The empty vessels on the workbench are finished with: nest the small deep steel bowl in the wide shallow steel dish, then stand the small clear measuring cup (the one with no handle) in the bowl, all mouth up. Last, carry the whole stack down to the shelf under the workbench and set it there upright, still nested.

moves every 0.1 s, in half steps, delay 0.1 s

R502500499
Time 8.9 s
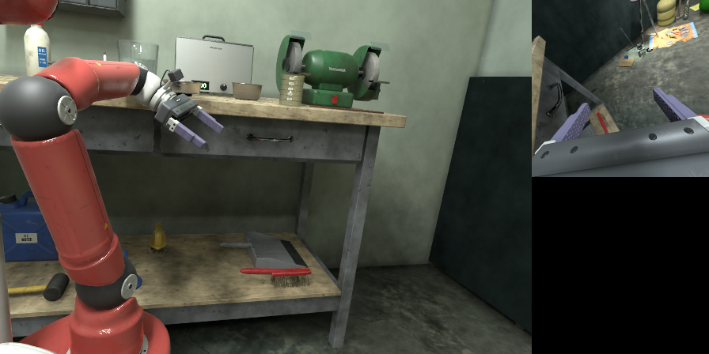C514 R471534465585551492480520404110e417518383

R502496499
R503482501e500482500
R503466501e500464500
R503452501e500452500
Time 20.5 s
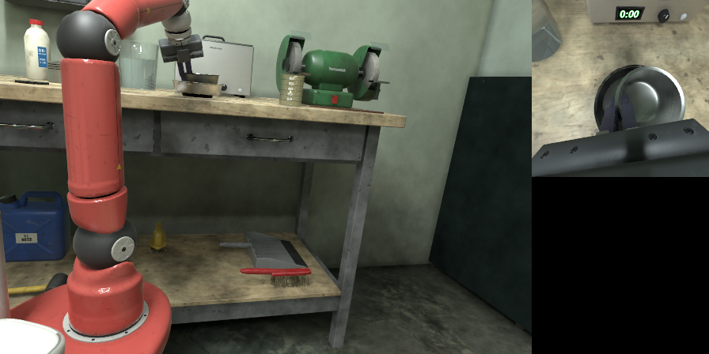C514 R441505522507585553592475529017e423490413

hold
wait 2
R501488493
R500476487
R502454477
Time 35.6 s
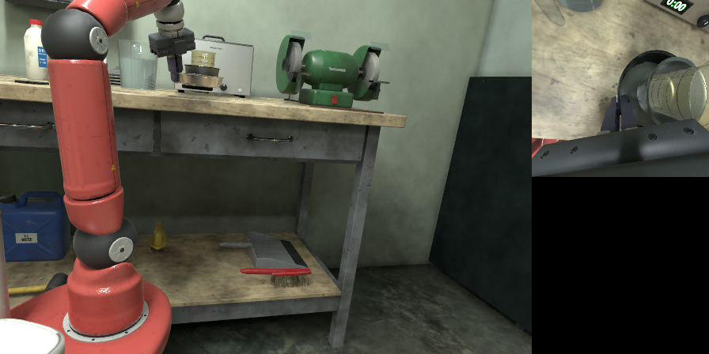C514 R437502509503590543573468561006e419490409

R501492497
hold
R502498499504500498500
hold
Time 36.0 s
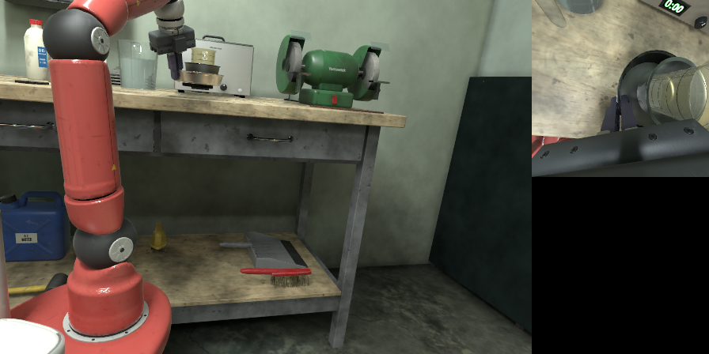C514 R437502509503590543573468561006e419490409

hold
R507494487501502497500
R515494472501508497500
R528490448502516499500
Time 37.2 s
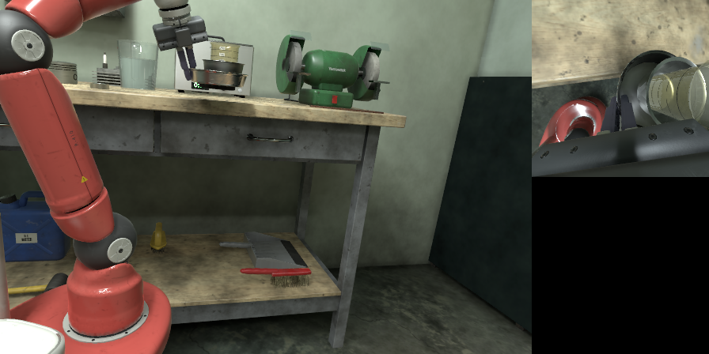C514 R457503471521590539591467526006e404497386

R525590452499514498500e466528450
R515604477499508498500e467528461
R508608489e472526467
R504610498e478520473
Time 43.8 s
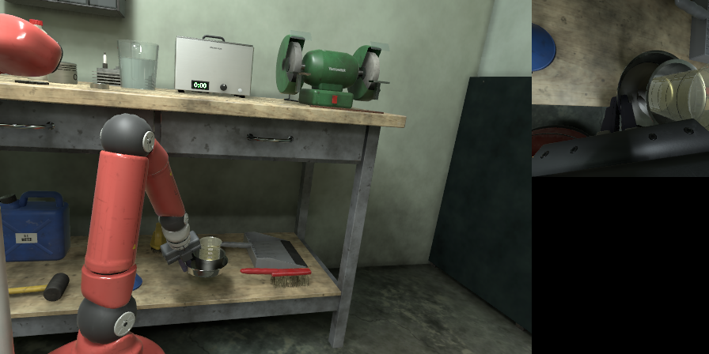C514 R447655515509590542578468553006e435536439

R488546547502494499500
R495526530
R501508515
hold
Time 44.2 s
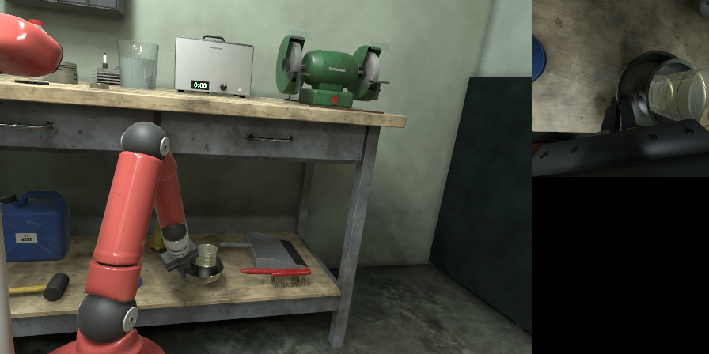C514 R444665524507590543577468556006e434540450

hold
hold
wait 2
R504494498
R504492498
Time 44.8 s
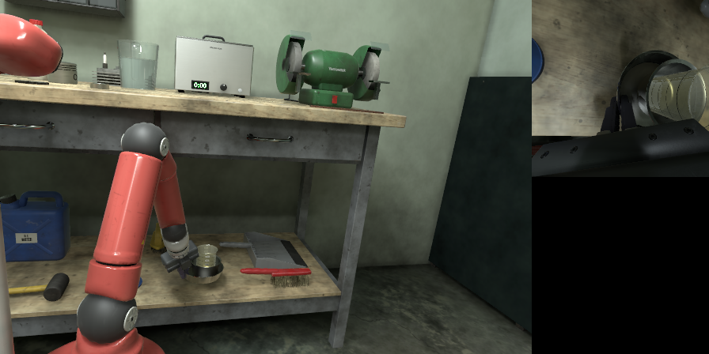C514 R444665524507590543576468556006e434540451

hold
hold
hold
R502506499
R503516501502498499500
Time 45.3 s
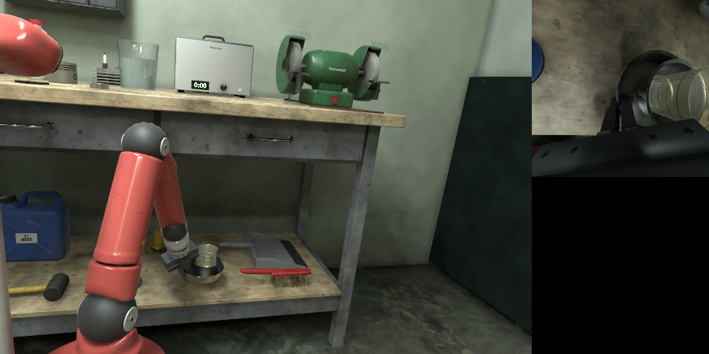C514 R444665524507590543577468556006e434540451

R502528499
R503530501
R500526500
R502516499
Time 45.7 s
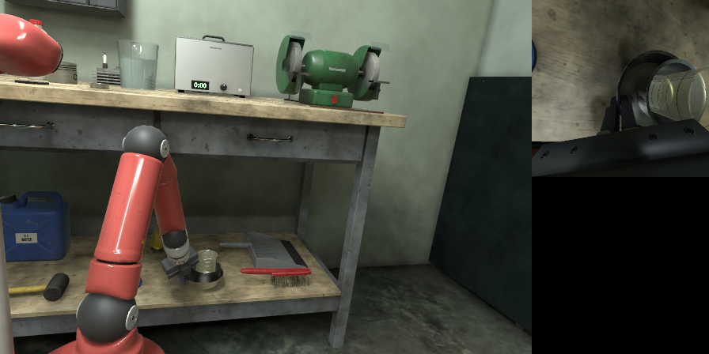C514 R444672524506590543576468556006e432543457

R502506499
R501502497502500499500
hold
hold
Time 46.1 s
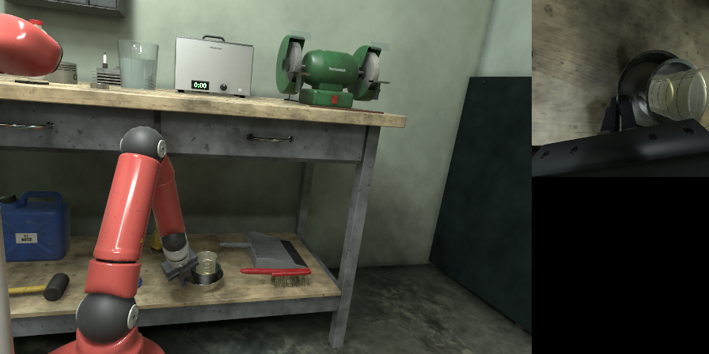C514 R445672524507589544576466556005e430543458

R500504500498502501514
hold
R502504499499500503500
hold
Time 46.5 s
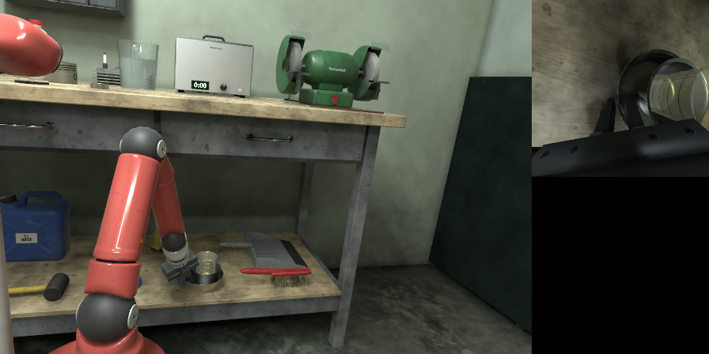C514 R444673524507590543576467556019e431543459

R501496497
R497490495
R499480489498500501500
R499462480497500499500
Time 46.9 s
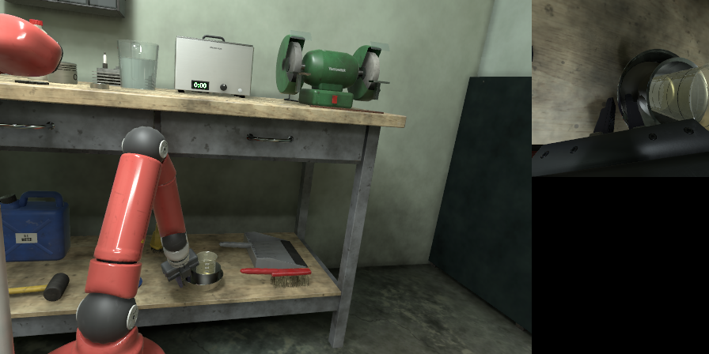C514 R444671523506590543576468556019e433542456

R496448470496500500500
R492440457496500500500e510468417
R493438445494500501540e503470409
R491440442494500501500
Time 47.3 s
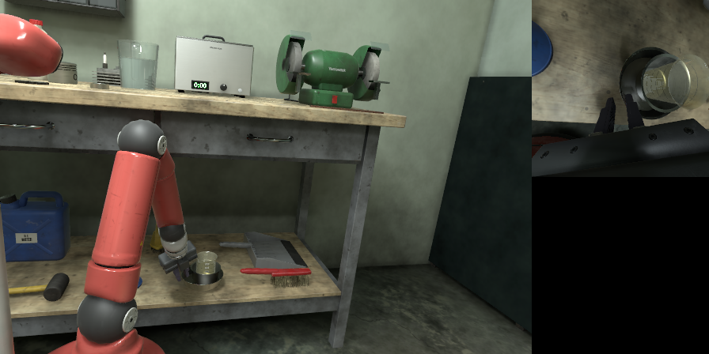C514 R443660515506591540576469557023e434536440

R494446447494500501500
R494462461496500502500
R496476475496500502500
R498488487
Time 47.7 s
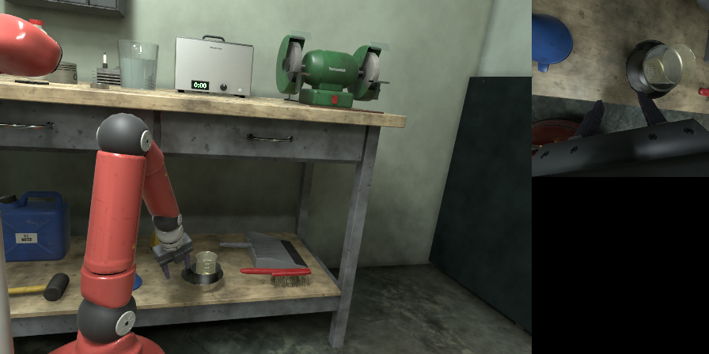C514 R442652507506593537576472558059e431533427

hold
hold
hold
hold
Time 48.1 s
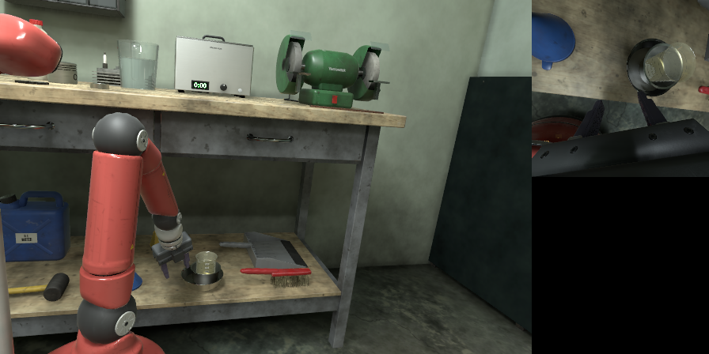C514 R442651506506593537576472558059e430533426

hold
hold
hold
hold
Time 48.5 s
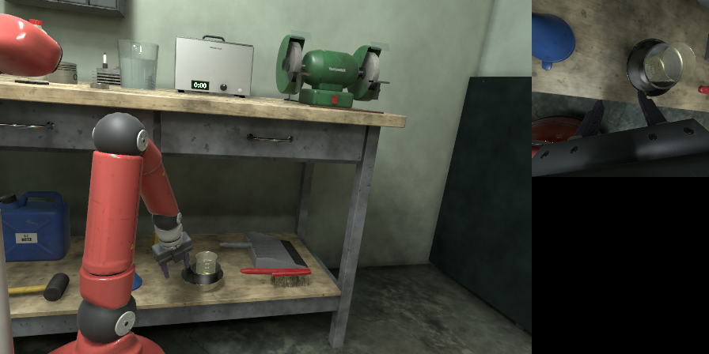C514 R442651506506593537576472558059e430533426

hold
hold
hold
hold
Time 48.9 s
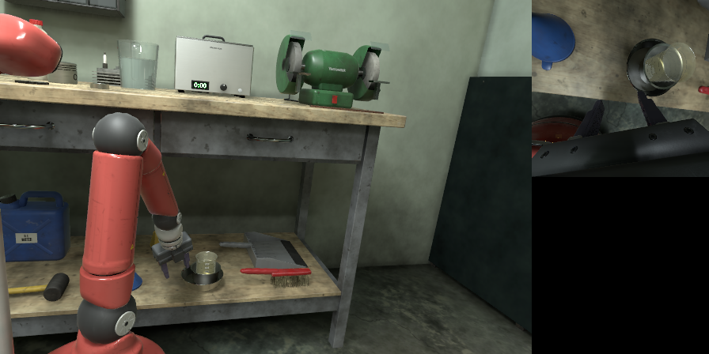C514 R442651506506593537576472558059e430533426

done
